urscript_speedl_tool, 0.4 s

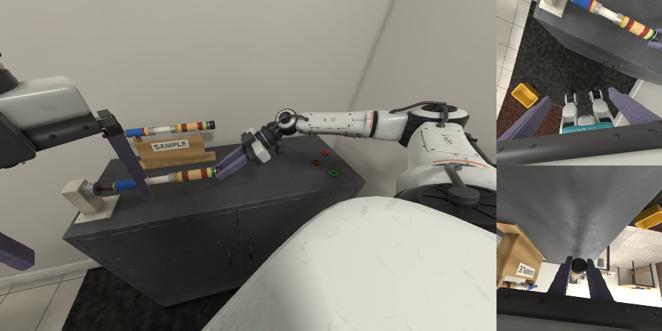R -92 374 408, -80 58 -18, 22 0 -97, 31. L -213 207 130, 0 100 0, 72 0 70, 128. Head -44 40. Camera 456, 0 65 76, 100 0 0

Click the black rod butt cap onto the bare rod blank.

speedl(in_tool([-0.002, -0.001, -0.001, 0.00, 0.00, 0.00]), a=5) # right
rq_move(155) # right
speedl(in_tool([0.000, -0.001, 0.000, 0.00, 0.00, 0.00]), a=5) # left
rq_move(0) # left
set_head([0.00, 0.00])
